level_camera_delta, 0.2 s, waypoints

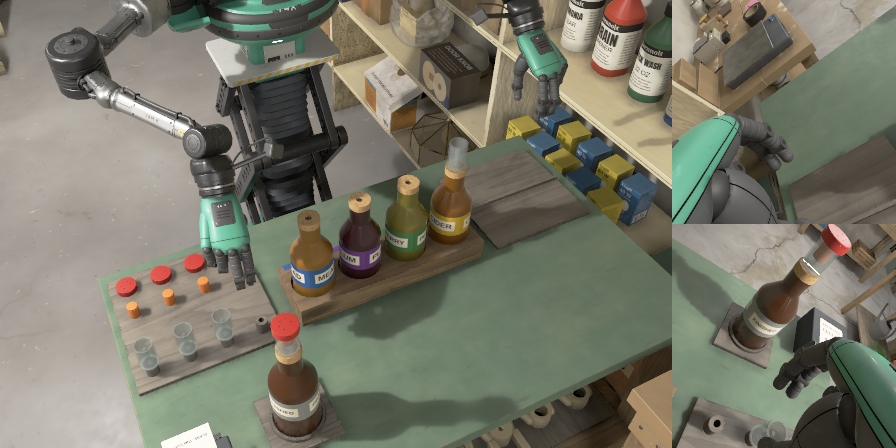R -185 858 744, -1 100 1, 24 1 -97, 44, tips 15 17 125, 24 76 125, 7 76 126, -10 40 65, -21 39 59. L 357 786 1093, -1 100 -1, -48 0 88, 53, tips 15 -13 124, 24 -80 126, 7 -81 125, -10 -40 66, -22 -40 59. Base. Camera 1043, -2 71 70, 100 3 0

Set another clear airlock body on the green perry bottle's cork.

R466534480500507501501t500501500i500500500m500501500r500500500l501500499 L500500500500500500499t500500500i500500500m500500500r500500499l500500500 B500500500
